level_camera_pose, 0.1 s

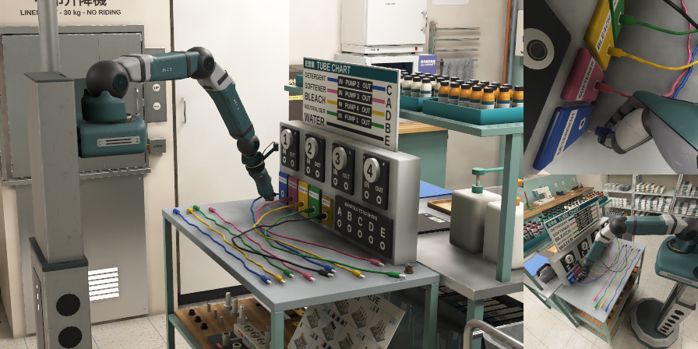R 29 653 2559, 17 55 82, 21 79 -58, 3, tips 16 34 124, 16 59 125, 6 45 62. Camera 707, 0 22 98, 100 0 0
R507663890517555582521579442003t500500500i500500500m500500500

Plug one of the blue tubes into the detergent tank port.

R505662889517555582521579442000t502513496i502487495
